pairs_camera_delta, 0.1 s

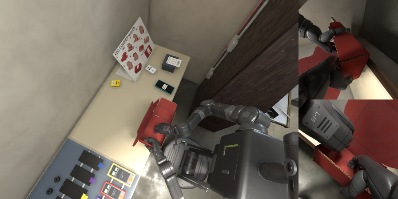R 89 243 979, -4 42 90, -95 -29 9, 69, tips 15 4 125, 21 89 125, 4 88 125, -13 89 122, -28 91 109. L -18 296 916, -80 -1 61, -35 83 -44, 4, tips 17 -38 123, 20 -57 125, 4 -57 124, -12 -57 121, -28 -57 109. Base. Camera 1873, 2 -39 -92

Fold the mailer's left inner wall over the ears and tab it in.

R: position x=+3 y=+7 z=+13 rotation rx=-1.3 ry=+2.5 rz=-1.6 grip=+5 thumb thumb_x=+0 thumb_y=+1 thumb_z=+0 index index_x=+0 index_y=+0 index_z=+0 middle middle_x=+1 middle_y=+11 middle_z=+3 ring ring_x=+0 ring_y=+0 ring_z=+0 little little_x=+0 little_y=+0 little_z=+0 | L: position x=+0 y=-2 z=-1 rotation rx=+0.3 ry=-0.1 rz=-0.2 grip=-4 thumb thumb_x=-3 thumb_y=-24 thumb_z=-11 index index_x=+1 index_y=+12 index_z=-5 middle middle_x=+0 middle_y=+6 middle_z=-3 ring ring_x=+1 ring_y=+5 ring_z=-2 little little_x=+0 little_y=+0 little_z=+0 | base forward=+0 left=+0 turn_left=+0.0
